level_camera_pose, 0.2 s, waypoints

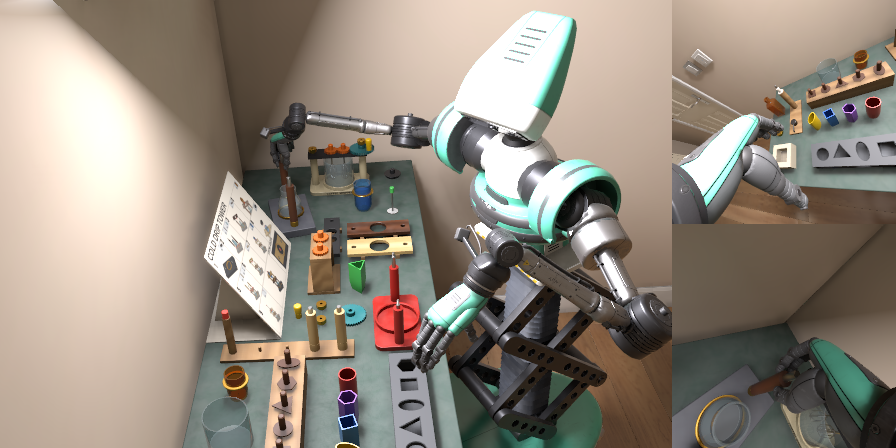R -247 1064 2001, 1 100 0, -55 0 84, 17, tips 14 31 124, 24 63 125, 5 63 125, -10 41 57, -22 41 52. L 131 917 978, 0 100 0, 91 0 41, 96, tips 15 12 123, 21 -106 124, 4 -106 125, -12 -107 122, -28 -104 102. Base. Camera 1226, -4 54 84, 100 8 0
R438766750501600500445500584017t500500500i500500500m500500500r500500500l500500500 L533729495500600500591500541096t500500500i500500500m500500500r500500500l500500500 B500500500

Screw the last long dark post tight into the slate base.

R438766750500600499481501598002t504515496i498492498m500493497r500501499l500501500 L533729494500600500591500541096
